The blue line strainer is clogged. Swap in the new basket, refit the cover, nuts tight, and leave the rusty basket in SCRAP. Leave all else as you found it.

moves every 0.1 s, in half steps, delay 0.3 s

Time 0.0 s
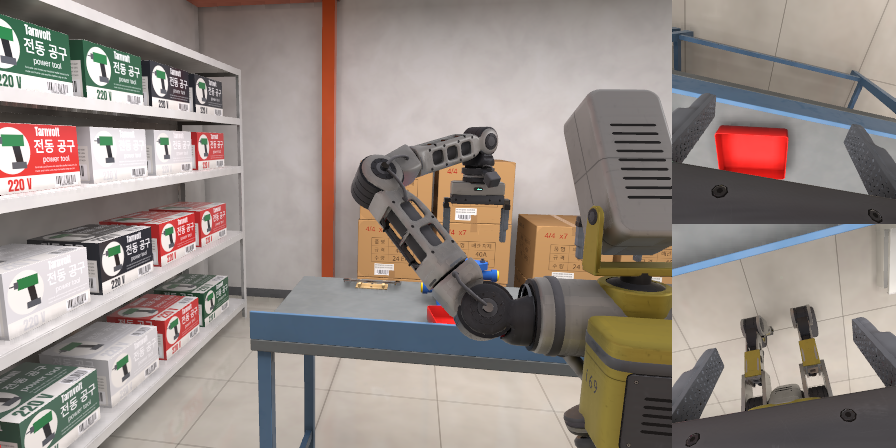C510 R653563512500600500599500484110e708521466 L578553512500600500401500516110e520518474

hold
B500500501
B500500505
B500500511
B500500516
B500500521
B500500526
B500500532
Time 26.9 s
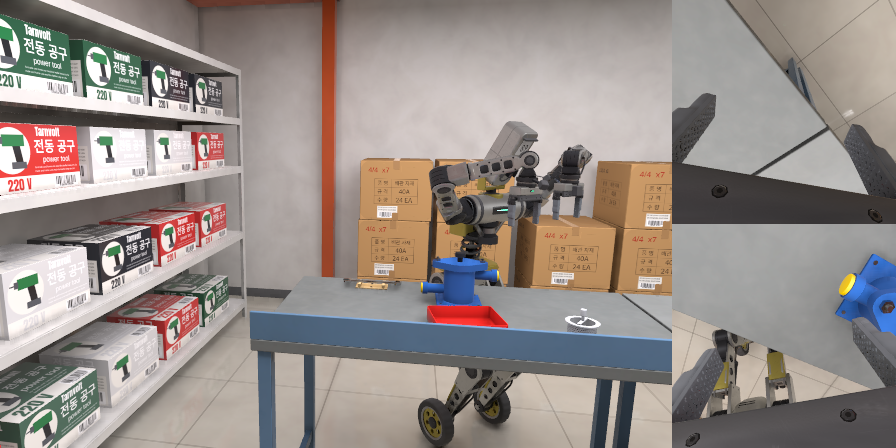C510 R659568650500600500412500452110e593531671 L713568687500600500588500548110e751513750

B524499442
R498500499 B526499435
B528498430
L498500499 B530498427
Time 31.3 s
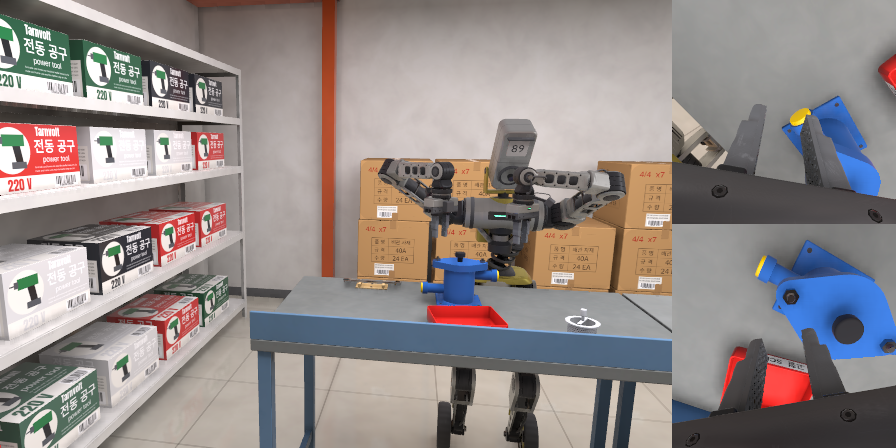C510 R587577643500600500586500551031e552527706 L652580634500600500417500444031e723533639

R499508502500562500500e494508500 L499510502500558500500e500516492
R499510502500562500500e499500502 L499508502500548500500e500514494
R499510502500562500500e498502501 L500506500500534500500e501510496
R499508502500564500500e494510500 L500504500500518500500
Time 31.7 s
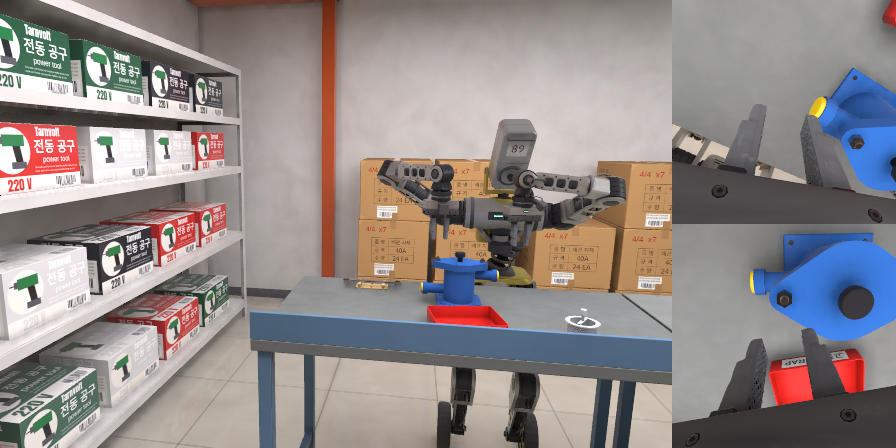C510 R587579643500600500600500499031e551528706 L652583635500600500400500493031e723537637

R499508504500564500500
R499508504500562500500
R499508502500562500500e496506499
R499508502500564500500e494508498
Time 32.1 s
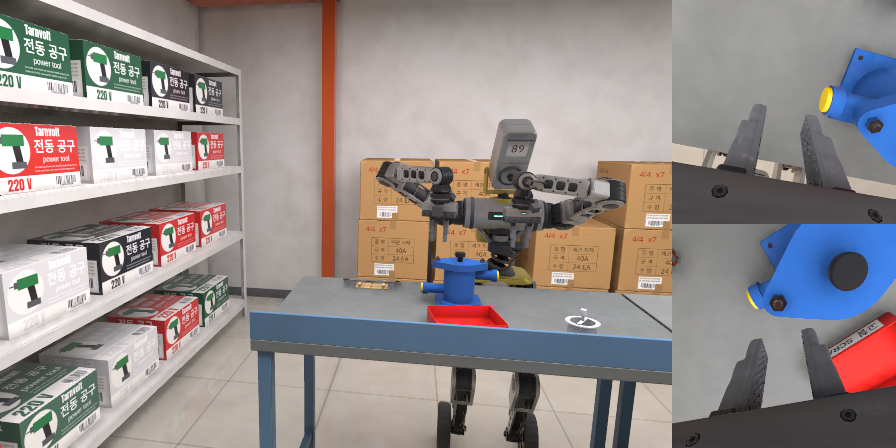C510 R587581644500600500588500453031e550529706 L651584635500600500401500515031e723539636

R499508502500562500500
R499506502500548500500
R500504500500534500500
R500502500500518500500e499506498
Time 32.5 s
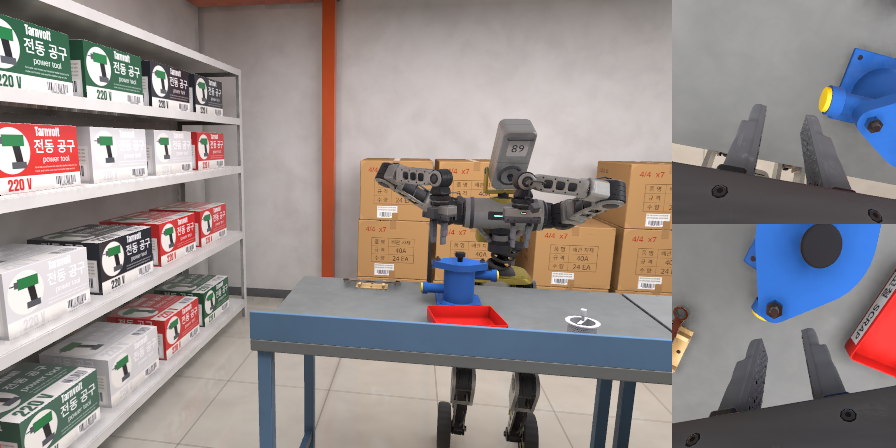C510 R586583644500600500556500417031e549530706 L651584635500600500401500515031e723539636

R500500500500506500500
hold
hold
R507518512
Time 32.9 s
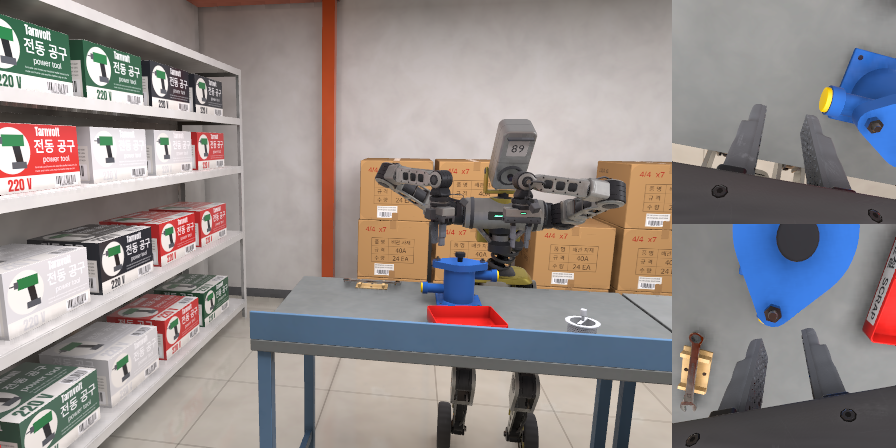C510 R586584645500600500536500407031e549530707 L651584635500600500401500515031e723539636

R510538522
R508548515e485524500
R503550505e486530492
R500544500e490526491
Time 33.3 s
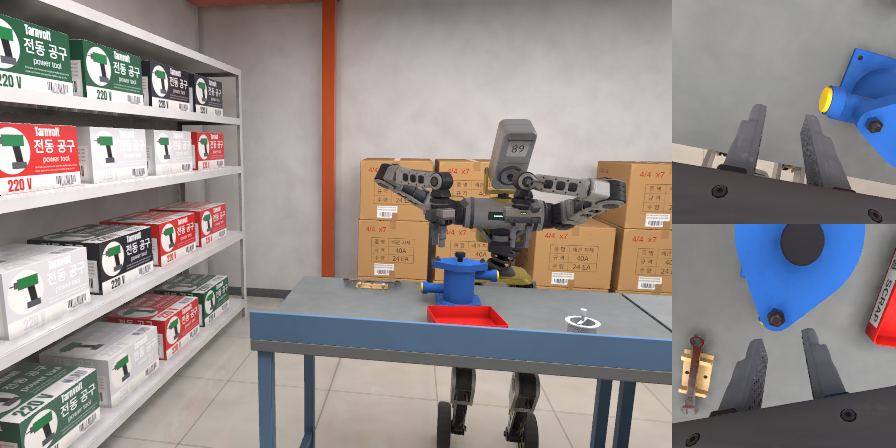C510 R587587646500600500536500407031e549531707 L651584635500600500401500515031e723539636

R500532500
R500516500
hold
R500500500
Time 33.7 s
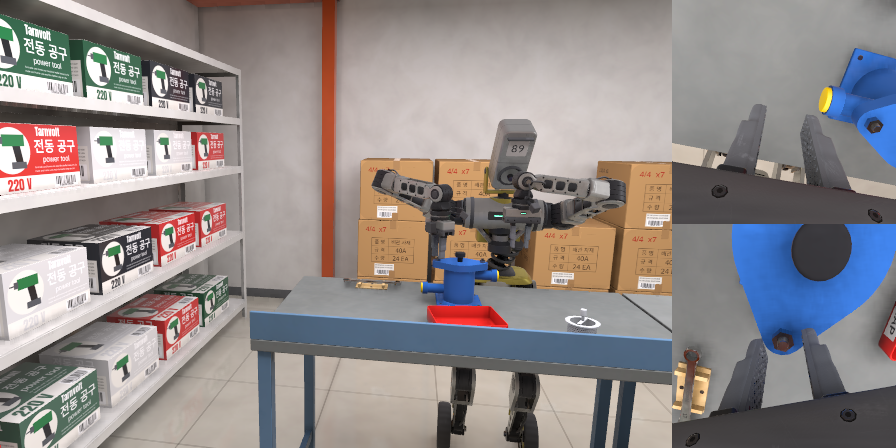C510 R588597648500600500536500407031e546537706 L651584635500600500401500515031e723539636

R500500500500500500469
hold
hold
hold
hold
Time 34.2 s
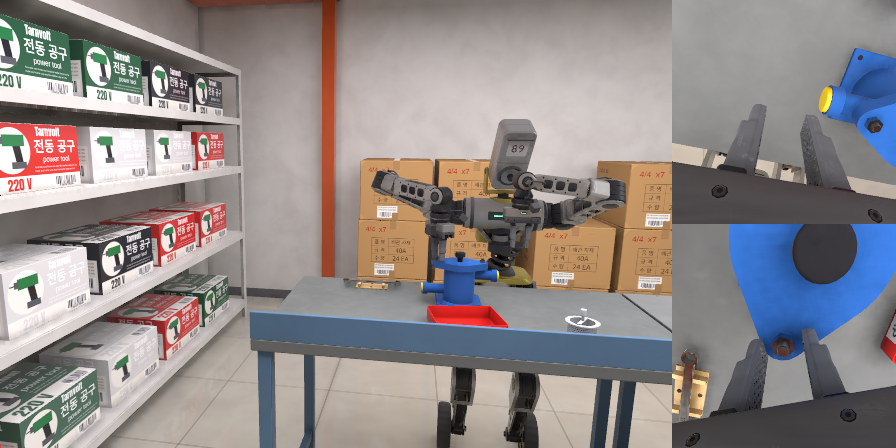C510 R588598648500600500536500407020e546537706 L651584635500600500401500515031e723539636

hold
R501500498500454500500
R501500498500408500500
R501500498500392500500e497510497
R501500498500392500500
R501500498500392500500
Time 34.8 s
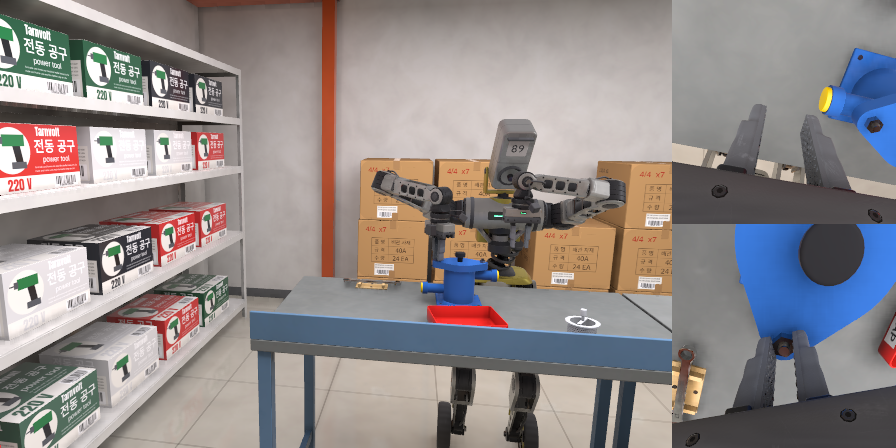C510 R588598648500600500540500409016e545538706 L651584635500600500401500515031e723539636

R501500498500392500500
R501500498498390499500e499508498
R501500498501390498500
R501500498501392498500
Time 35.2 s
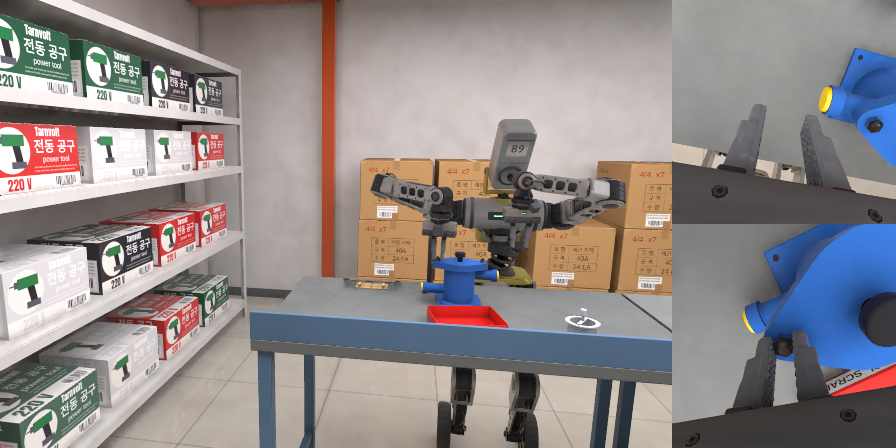C510 R588598648499600501597501476016e544541705 L651584635500600500401500515031e723539636

R501500498501392498500
R501500498498392499500e498508499
R501500498498392499500
R501500498500392500500
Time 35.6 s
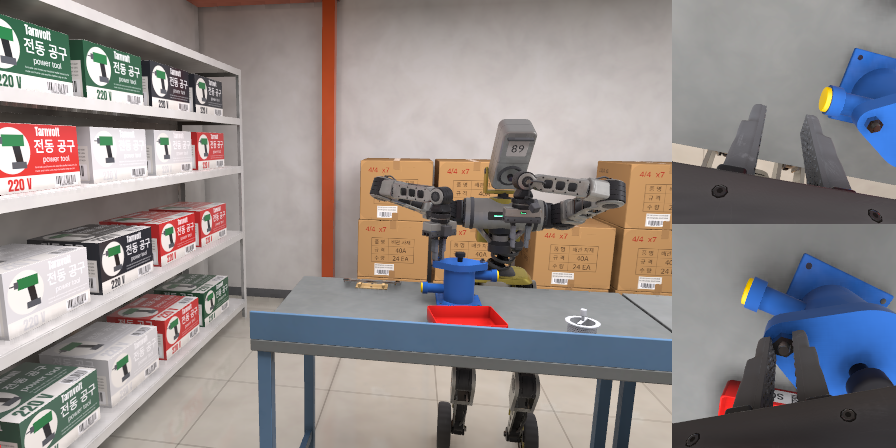C510 R588598648500600501584500555016e544543704 L651584635500600500401500515031e723539636

R501500498500390500500e499508498
R501500498501390498500
R501500498501392498500
R501500498500392500500e499506498
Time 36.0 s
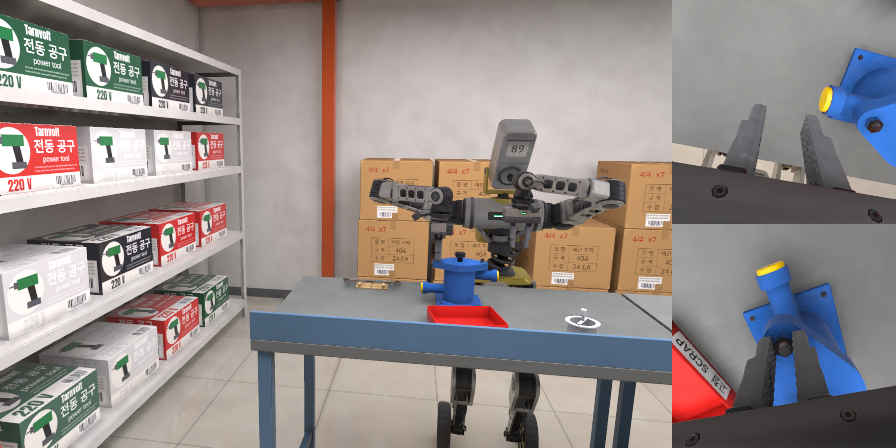C510 R588598648500600500517500599016e543546704 L651584635500600500401500515031e723539636

R501500498500392500500
R501500498500392500500
R501500498500392500500
R501500498500394500500e498504499
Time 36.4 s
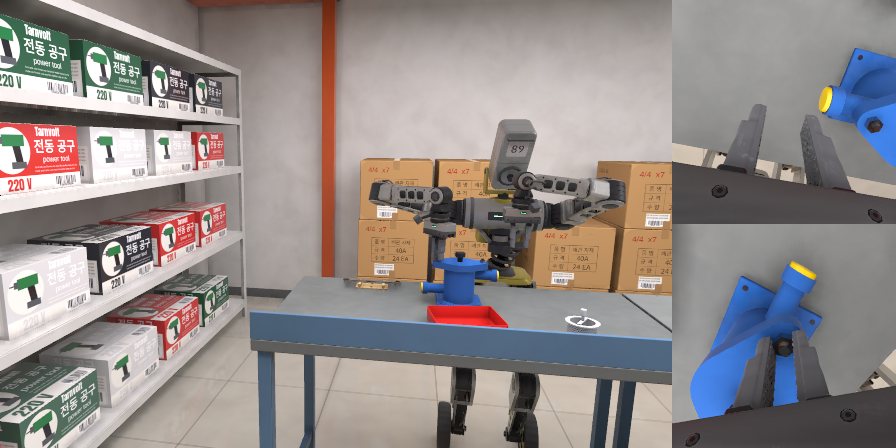C510 R588598648500600500439500579016e543547704 L651584635500600500401500515031e723539636

R501500498500404500510
R501500498500440500500
hold
hold
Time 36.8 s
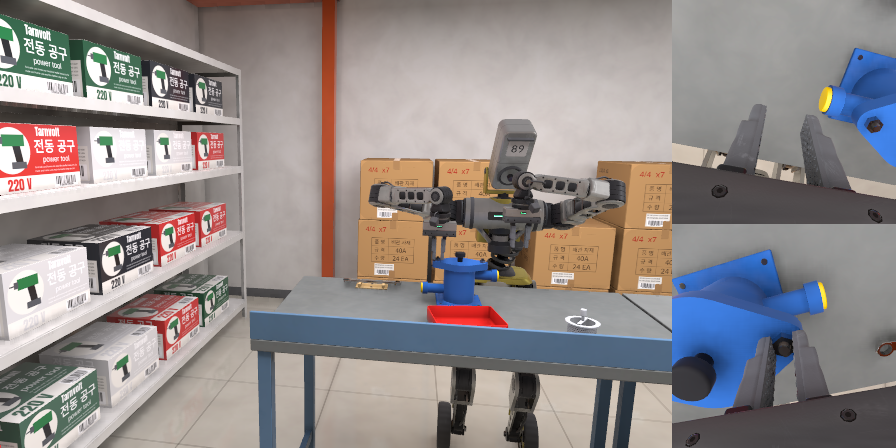C510 R588598648500600500401500510016e542549703 L651584635500600500401500515031e723539636

R500500500500508500500
R500500500500546500500
R500500500500586500500e501492502
R500500500500604500500
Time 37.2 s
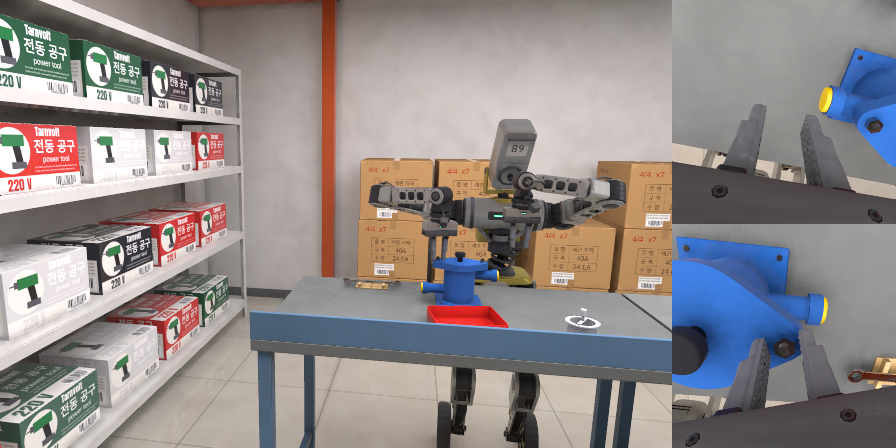C510 R588598647500600500401500484026e542550703 L651584635500600500401500515031e723539636

R500500500500606500500
R500500500500606500500e501490504
R500500500500608500500
R500500500500608500500
